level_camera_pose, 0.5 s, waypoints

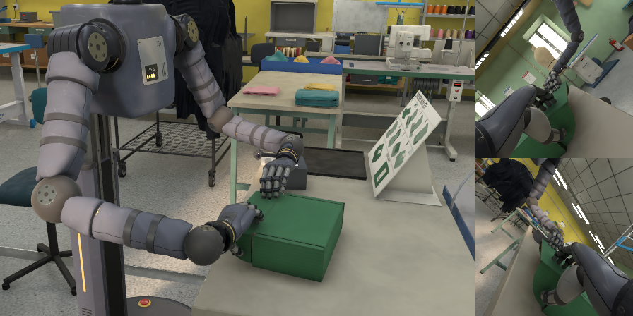R 24 528 948, 37 75 55, 16 -63 76, 67, tips 14 5 124, 21 87 126, 4 87 125, -13 80 121, -28 82 109. L 101 526 1145, -10 75 -65, 39 63 67, 56, tips 15 -13 125, 21 -83 125, 4 -83 125, -12 -79 122, -28 -81 110. Base. Camera 591, 1 34 94, 100 -2 0
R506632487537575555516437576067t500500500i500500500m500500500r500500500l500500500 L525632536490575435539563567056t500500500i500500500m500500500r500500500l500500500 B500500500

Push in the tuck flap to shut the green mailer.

R506633487538575554515437576066t500501500i500499500 L525632536492575434541563566052t500500499i500504500m500503500r500503500l500502500
